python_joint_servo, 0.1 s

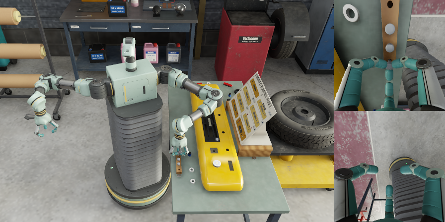R joints 99 137 -86 128 -135 128 -2, 61 -561 127, 0 0 -100, -61 79 0, 54, tips 0 -35 136, 30 17 136, -30 17 136. L joints 88 35 -101 113 -125 95 -32, 441 140 34, 0 0 -100, 14 -99 0, 12, tips 0 14 132, 12 -7 132, -12 -7 132. Torso joints 323. Base. Camera 1492 -407 1382, -70 31 -65, 39 92 2
right.servo_j([1.726, 2.394, -1.500, 2.240, -2.350, 2.229, -0.039])
right.gripper.move(0.054)
right.move_thumb(0.000, -0.035, 0.136)
right.move_index(0.030, 0.017, 0.136)
right.move_middle(-0.030, 0.017, 0.136)
left.servo_j([1.536, 0.613, -1.766, 1.968, -2.178, 1.653, -0.555])
left.gripper.move(0.012)
left.move_thumb(0.000, 0.014, 0.132)
left.move_index(0.012, -0.007, 0.132)
left.move_middle(-0.012, -0.007, 0.132)
torso.move(0.323)
base.move(0.000, 0.000, 0.000)

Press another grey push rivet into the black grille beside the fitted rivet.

right.move_thumb(0.000, -0.036, 0.136)
right.move_middle(-0.031, 0.017, 0.136)
left.servo_j([1.579, 0.617, -1.750, 1.979, -2.146, 1.684, -0.570])
left.gripper.move(0.000)
left.move_thumb(0.000, 0.000, 0.121)
left.move_index(-0.007, 0.004, 0.115)
left.move_middle(0.007, 0.004, 0.115)
